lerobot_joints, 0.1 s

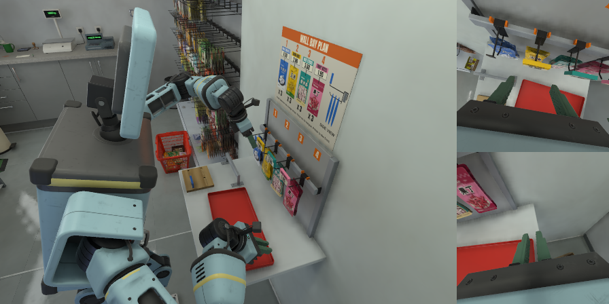R joints 78 62 -79 142 19 -82 -98, 449 -236 971, 77 0 -64, 0 -100 1, 14. L joints 124 35 -89 105 81 -88 -110, 535 145 1124, 41 1 -91, 1 -100 -1, 72. Torso joints 463. Base. Camera 207 -622 1674, 24 77 -59, 96 -29 0
{"right_j1.pos": 78.2, "right_j2.pos": 61.9, "right_j3.pos": -79.2, "right_j4.pos": 142.3, "right_j5.pos": 18.6, "right_j6.pos": -82.0, "right_j7.pos": -98.5, "right_grip.pos": 13, "left_j1.pos": 124.4, "left_j2.pos": 35.4, "left_j3.pos": -89.5, "left_j4.pos": 105.3, "left_j5.pos": 81.4, "left_j6.pos": -88.1, "left_j7.pos": -109.9, "left_grip.pos": 66, "t1.pos": 462.6, "forward.pos": 0.0, "left.pos": 0.0, "turn_left.pos": 0.0}

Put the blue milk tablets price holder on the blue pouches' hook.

{"right_j1.pos": 78.2, "right_j2.pos": 61.9, "right_j3.pos": -79.2, "right_j4.pos": 142.2, "right_j5.pos": 18.6, "right_j6.pos": -82.1, "right_j7.pos": -98.5, "right_grip.pos": 13, "left_j1.pos": 124.6, "left_j2.pos": 36.1, "left_j3.pos": -89.1, "left_j4.pos": 107.9, "left_j5.pos": 81.9, "left_j6.pos": -88.9, "left_j7.pos": -108.1, "left_grip.pos": 66, "t1.pos": 462.6, "forward.pos": 0.2, "left.pos": 0.0, "turn_left.pos": 0.0}
